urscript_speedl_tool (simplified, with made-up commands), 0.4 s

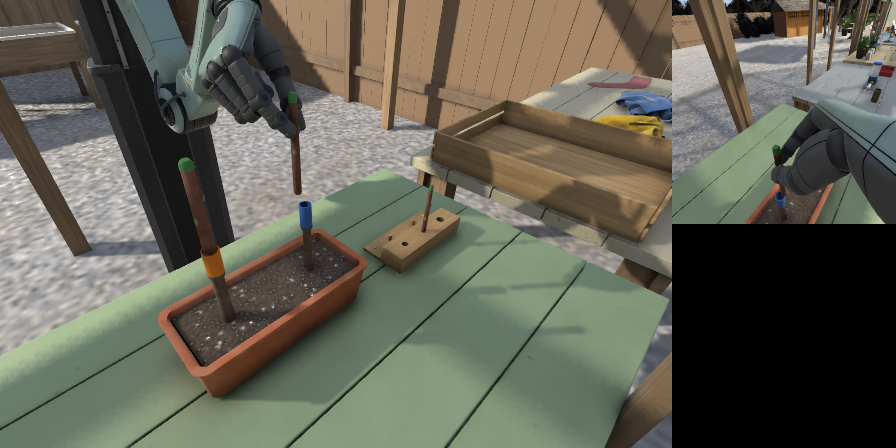R -60 170 445, 56 79 -27, -43 0 -90, 0, tips 19 44 148, 22 68 150, 8 53 76, -13 51 67. Camera 495, 0 60 80, 100 0 0

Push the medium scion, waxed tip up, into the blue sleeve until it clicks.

speedl(in_tool([-0.002, 0.000, 0.036, 0.00, 0.00, 0.00]), a=5)
rq_move(255)
set_thumb([0.004, 0.001, -0.001])
set_index([0.000, 0.000, 0.000])
set_middle([0.000, 0.003, -0.002])
set_ring([0.000, 0.002, 0.000])
